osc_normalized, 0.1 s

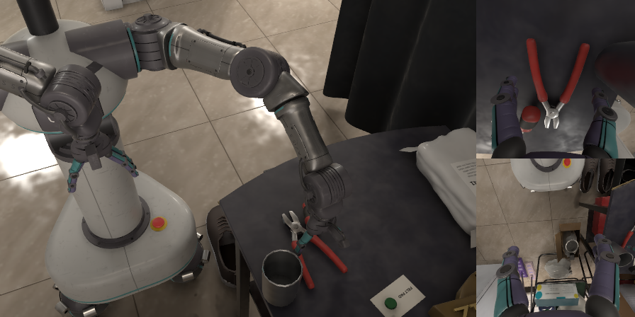R 275 26 748, 0 0 -100, 0 100 0, 83, tips 0 -50 96, 8 49 97, -8 49 97. L 423 361 552, 7 0 -100, 5 -100 0, 83, tips 0 49 96, 8 -49 97, -8 -50 97. Camera 767 62 1297, -61 24 -75, 38 93 -1

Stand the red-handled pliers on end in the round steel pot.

[0.000, 0.000, 0.000, 0.000, 0.000, 0.000, -1.00, 0.000, 0.000, 0.000, 0.000, 0.000, 0.000, 0.000, 0.000, 0.000, 0.000, 0.000, 0.000, 0.000, 0.000, 0.000, -1.00, 0.000, 0.000, 0.000, 0.000, 0.000, 0.000, 0.000, 0.000, 0.000]
